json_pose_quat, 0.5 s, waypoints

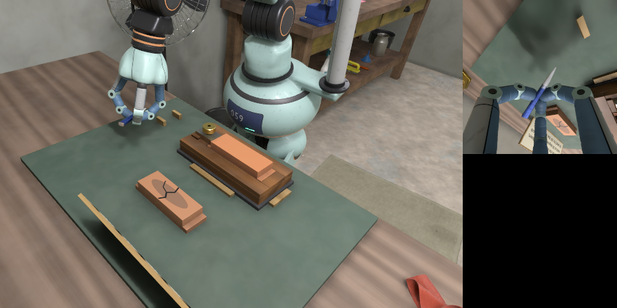R 474 48 76, 29 0 -96, -35 93 -10, 3, tips 0 -14 131, 8 3 131, -4 4 131. Base. Camera 821 562 468, -63 -48 -61, -65 76 7
{"arm": {"position": [0.474, 0.048, 0.076], "rotation": [0.144, -0.182, 0.972, -0.026], "gripper": 0.003, "thumb": [0.000, -0.014, 0.131], "index": [0.008, 0.003, 0.131], "middle": [-0.004, 0.004, 0.131]}, "base": [0.000, 0.000, 0.000]}

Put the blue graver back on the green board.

{"arm": {"position": [0.483, 0.027, 0.044], "rotation": [0.079, -0.349, 0.934, -0.005], "gripper": 0.001, "thumb": [-0.001, 0.005, 0.115], "index": [0.003, -0.008, 0.126], "middle": [0.006, -0.012, 0.118]}}
